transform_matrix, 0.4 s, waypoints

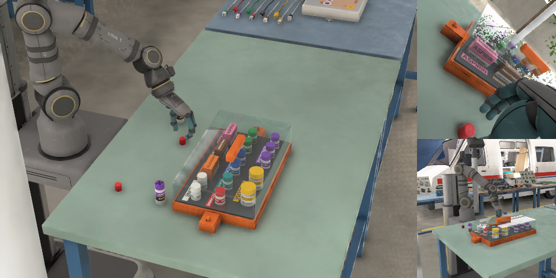R 390 79 42, 0 0 -100, 94 -34 0, 36, tips 13 15 104, 18 64 105, 4 64 105. Camera 1003 -1361 1120, -29 77 -58, 94 34 -1
matrix: 0.342 0.940 -0.002 0.390 0.940 -0.342 -0.002 0.079 -0.002 -0.001 -1.000 0.042; gripper: 0.036; thumb: 0.013 0.015 0.104; index: 0.018 0.064 0.105; middle: 0.004 0.064 0.105

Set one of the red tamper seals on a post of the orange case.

matrix: 0.342 0.940 -0.002 0.391 0.940 -0.342 -0.002 0.079 -0.002 -0.001 -1.000 0.035; gripper: 0.030; thumb: 0.013 0.020 0.104; index: 0.018 0.059 0.105; middle: 0.004 0.059 0.105
